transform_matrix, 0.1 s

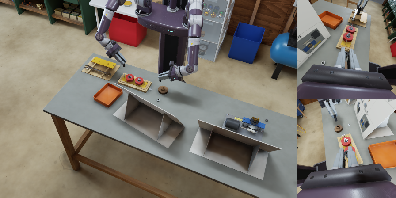R 532 -121 160, 15 80 -58, 98 -18 0, 14. L 530 152 132, 14 -83 -54, -99 -17 -1, 13. Base. Camera 1777 609 1452, -60 -26 -76, -41 91 1
right matrix: 0.105 0.983 0.148 0.532 0.572 -0.182 0.800 -0.121 0.813 0.000 -0.582 0.160; gripper: 0.014
left matrix: 0.085 -0.986 0.144 0.530 -0.535 -0.167 -0.828 0.152 0.840 -0.007 -0.542 0.132; gripper: 0.013
base: 0.000 0.000 0.000

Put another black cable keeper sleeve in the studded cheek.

right matrix: 0.105 0.983 0.149 0.532 0.575 -0.182 0.798 -0.121 0.812 0.002 -0.584 0.160; gripper: 0.000
left matrix: 0.084 -0.986 0.145 0.530 -0.533 -0.168 -0.830 0.153 0.842 -0.007 -0.539 0.132; gripper: 0.000
base: 0.009 -0.024 0.000
